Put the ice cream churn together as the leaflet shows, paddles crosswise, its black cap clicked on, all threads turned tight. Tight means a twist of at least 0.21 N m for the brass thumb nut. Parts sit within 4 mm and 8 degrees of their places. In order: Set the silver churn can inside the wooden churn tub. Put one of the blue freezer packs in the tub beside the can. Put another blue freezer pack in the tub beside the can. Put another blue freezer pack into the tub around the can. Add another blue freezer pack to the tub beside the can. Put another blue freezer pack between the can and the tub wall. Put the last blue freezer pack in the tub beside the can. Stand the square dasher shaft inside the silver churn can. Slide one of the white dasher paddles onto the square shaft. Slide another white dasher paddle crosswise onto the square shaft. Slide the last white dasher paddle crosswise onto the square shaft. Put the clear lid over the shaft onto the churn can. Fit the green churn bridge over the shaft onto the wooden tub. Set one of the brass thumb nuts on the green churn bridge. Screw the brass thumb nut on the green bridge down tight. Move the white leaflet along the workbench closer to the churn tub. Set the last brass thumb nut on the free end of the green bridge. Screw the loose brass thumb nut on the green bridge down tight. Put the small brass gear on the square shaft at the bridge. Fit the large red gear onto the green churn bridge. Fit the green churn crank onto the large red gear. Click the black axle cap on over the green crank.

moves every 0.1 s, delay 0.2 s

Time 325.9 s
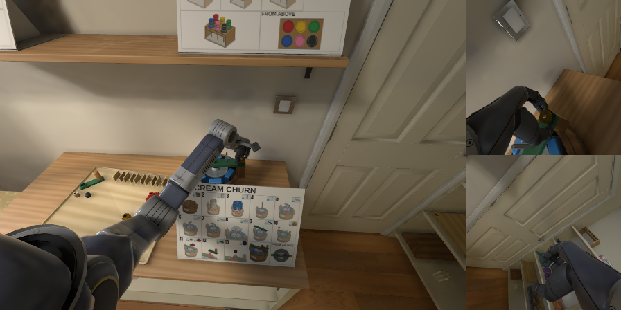C543 R619580280539591516552464577040t515519625i521575626m504574625r488574622l473577610e617584192 L510637388500600499461499408034t515478624i523429626m507428625r490459563l479460556e451614310

L499499499500443501500t500497500i500504500m500504500l501501502
L499499499500446501500t500496500i500506500m500505500e542470515
L499499499500450501500t500496500i500506500m500505500
L499498498500463501500t500496500i500506500m500505500
L499498497500483501500t501501500i500506500m500505500
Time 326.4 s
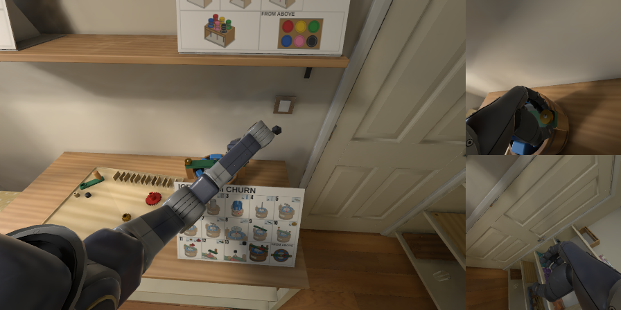C543 R619580280539591516552464577040t515519625i521575626m504574625r488574622l473577610e617584192 L510638389501600500561499421028t515475624i523432626m506432625r490460566l479461559e471606314

L498499498500507500500t501499500i500503499m500502499
L498500498499530500500t501493499i499504498m500503498r500500499l500500499
L499499498499545500500t501487497i499506498m500504498r500500497l500500497
L500499498500551499500t501487497i499507498m500504498
L500499499500553499500t500493498i499507498m500503499r500500497l501500497e460521490
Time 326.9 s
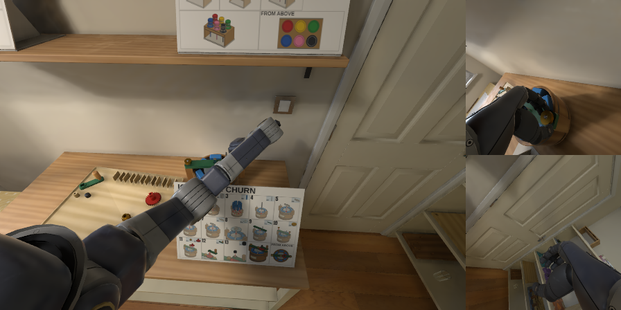C543 R619580280539591516552464577040t515519625i521575626m504574625r488574622l473577610e616584192 L510638388499600500570500429023t515474624i524435626m506436625r490460566l479461559e474604315

L501499499500554500500i499508498r500500497l501499498
L501499498500545500500t500493498i499509498l501499498
L501499497500524499500t500491498m500504499r500500497l500500498
L501499497500507499500t500490497i499510497l500500498
Lr499500497l500500498
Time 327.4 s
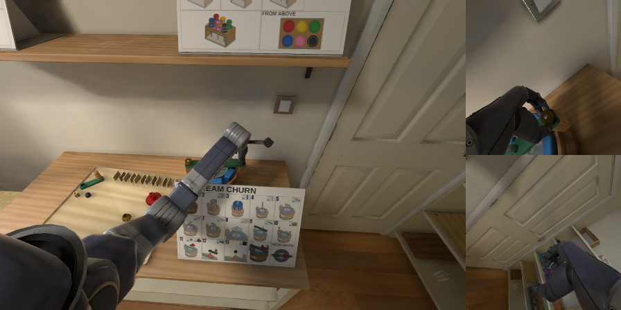C543 R619579280539591516552464577040t515519625i521575626m504574625r488574622l473577610e617584192 L510638388499600500483500401021t515472624i524434626m507436625r491460561l479460555e455614309

Ll500499498
Lt500494499i499506499m500503499r500500499l500500499
Lt500499500i500501500m500501500r501500501l500500501
L501499497500491500500t500501500i500499500m500499500
L501499497499469500500t500503500i500498500m500497500
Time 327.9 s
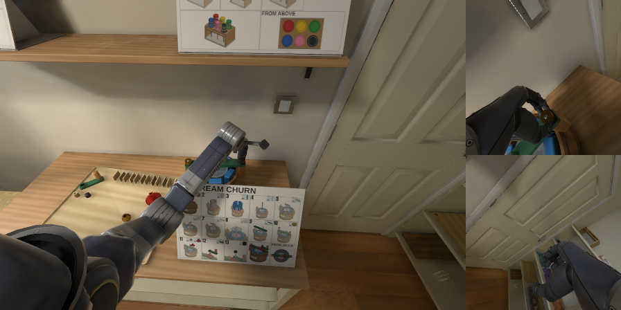C543 R619579280539591516552464577040t515519625i521575626m504574625r488574622l473577610e617584192 L510637388500600500477500403021t515472624i524434626m507436625r490460558l479460552e454615309

L501500498499450500500t501504500i500497500m500497500
L500500499500443501500t501505500i499495499m500496499r500500501l500500501e539478514
L499499499500444501500t500503500m500496499r499500502l500500503
L498499499501450501500i500498499
L498499499501456501500m500499500r499500502l500500503
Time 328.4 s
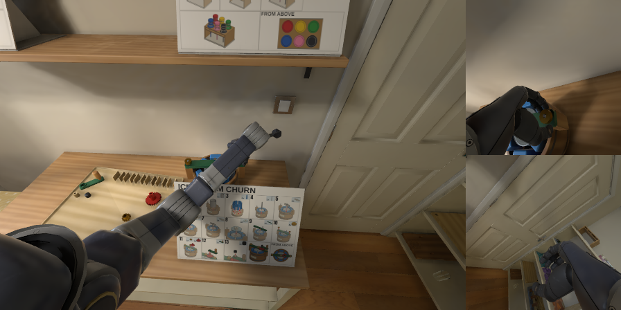C543 R619580280539591516553464577040t515519625i521575626m504574625r488574622l473577610e616584192 L510638388500600499548499412032t515477624i524429626m507430625r491460559l478460554e465610312

L498498499500468500500i500501500r500500502
L498498498500485500500r500500502l500500502
Lr500500502
Lr500500502l500500501
Lr500500502
